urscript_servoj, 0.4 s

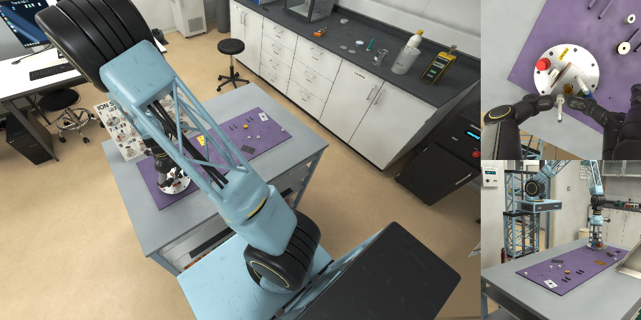R joints -23 40 -16 120 27 24 44, 609 87 81, 0 0 -100, 51 -86 0, 20, tips 0 -23 158, 30 123 158, 0 21 160, -30 118 163. Torso joints 630. Base. Camera 0 160 914, 49 -36 -80, -59 -81 0
servoj([-0.3944, 0.7028, -0.2868, 2.0866, 0.4749, 0.4152, 0.7719])
rq_move(221)
set_thumb([0.000, -0.023, 0.158])
set_index([0.030, 0.123, 0.158])
set_middle([0.000, 0.021, 0.160])
set_ring([-0.030, 0.118, 0.163])
set_torso([0.630])
set_base([0.000, 0.000, 0.0000])

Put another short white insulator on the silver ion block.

servoj([-0.4360, 0.6281, -0.3402, 2.0933, 0.4351, 0.4883, 0.8063])
set_thumb([0.000, -0.024, 0.158])
set_index([0.030, 0.124, 0.157])
set_ring([-0.030, 0.124, 0.158])
set_base([0.000, 0.000, -0.0001])
